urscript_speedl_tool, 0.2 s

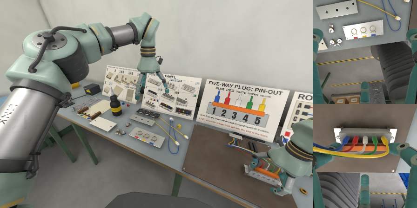R 428 455 198, -1 100 -1, 57 0 -83, 81, tips 0 -51 147, 43 26 147, -39 23 147. L -33 222 467, 0 100 0, 100 0 -9, 142, tips 0 82 147, 71 -41 147, -71 -41 147. Base. Camera 517, 0 54 84, 100 0 0

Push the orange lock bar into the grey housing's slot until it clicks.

speedl(in_tool([0.000, 0.000, 0.000, 0.00, 0.00, 0.00]), a=5) # right
rq_move(136) # right
set_thumb([0.000, -0.007, 0.000]) # right
set_index([0.004, 0.006, 0.001]) # right
set_middle([-0.005, 0.001, 0.000]) # right
speedl(in_tool([0.000, 0.000, 0.000, 0.00, 0.00, 0.00]), a=5) # left
rq_move(0) # left
set_thumb([0.000, 0.000, 0.000]) # left
set_index([0.000, 0.000, 0.000]) # left
set_middle([0.000, 0.000, 0.000]) # left
set_base([0.000, 0.000, 0.00])
